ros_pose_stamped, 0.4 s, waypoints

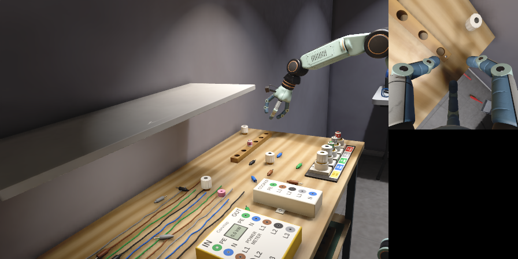R 659 -82 113, 44 10 -89, 28 -96 3, 53, tips 0 -35 147, 29 17 147, -30 17 147. Base. Camera 100 1254 514, 59 -75 -30, -80 -60 -9
pose: {position: {x: 0.6585, y: -0.0823, z: 0.1127}, orientation: {x: -0.962, y: -0.141, z: -0.233, w: 0.019}}
gripper: {position: 0.0531}
thumb: {thumb_x: 0.0000, thumb_y: -0.0347, thumb_z: 0.1469}
index: {index_x: 0.0295, index_y: 0.0171, index_z: 0.1466}
middle: {middle_x: -0.0302, middle_y: 0.0175, middle_z: 0.1469}
base: {forward: 0.0000, left: 0.0000, turn_left: 0.000}

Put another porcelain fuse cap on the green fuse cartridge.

pose: {position: {x: 0.7891, y: -0.0614, z: 0.0797}, orientation: {x: -0.879, y: -0.329, z: -0.339, w: -0.057}}
gripper: {position: 0.0532}
thumb: {thumb_x: 0.0000, thumb_y: -0.0348, thumb_z: 0.1468}
index: {index_x: 0.0296, index_y: 0.0171, index_z: 0.1466}
middle: {middle_x: -0.0303, middle_y: 0.0175, middle_z: 0.1469}
base: {forward: -0.0001, left: 0.0000, turn_left: 0.000}
